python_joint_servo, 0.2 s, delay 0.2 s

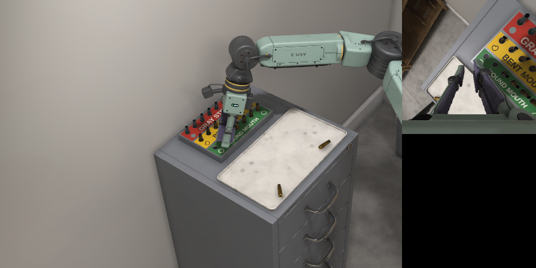R joints 46 97 -82 94 -70 81 7, 769 96 866, 4 35 -94, 67 -71 -24, 19. Torso joints 578. Base. Camera -59 950 1998, 54 -50 -68, -74 -66 -10
arm.servo_j([0.808, 1.692, -1.432, 1.637, -1.229, 1.407, 0.120])
arm.gripper.move(0.019)
torso.move(0.578)
base.move(0.000, 0.000, 0.000)

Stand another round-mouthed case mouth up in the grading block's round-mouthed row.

arm.servo_j([0.786, 1.907, -1.518, 1.860, -1.218, 1.476, 1.048])
